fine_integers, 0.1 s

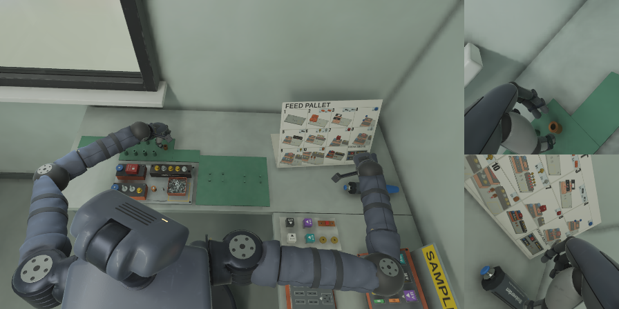R 377 -749 157, -6 -48 -88, 99 -12 0, 44, tips 15 6 124, 15 87 125, 6 44 74, -10 40 66, -21 39 59. L 657 20 54, 0 0 -100, -93 38 0, 32, tips 15 -23 125, 24 -70 125, 6 -70 126, -10 -40 66, -22 -39 59. Camera -82 -153 1062, 54 -10 -84, -11 -99 5
37686,-74874,15655,20619,18302,-5300,4393,1509,625,12425,1532,8672,12543,646,4364,7436,-988,4028,6577,-2094,3919,5943,65669,2010,5433,17517,-26032,-42,3208,1522,-2320,12481,2414,-7020,12545,585,-7036,12559,-994,-4010,6574,-2166,-3930,5945

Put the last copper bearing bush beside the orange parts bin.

37660,-74863,15668,20622,18305,-5298,4407,1512,616,12425,1534,8691,12543,568,4376,7353,-994,4023,6563,-2134,3919,5874,65690,1998,4918,17595,-26050,-35,3218,1455,-2357,12482,2407,-6980,12611,579,-6980,12551,-999,-4004,6534,-2095,-3930,5877
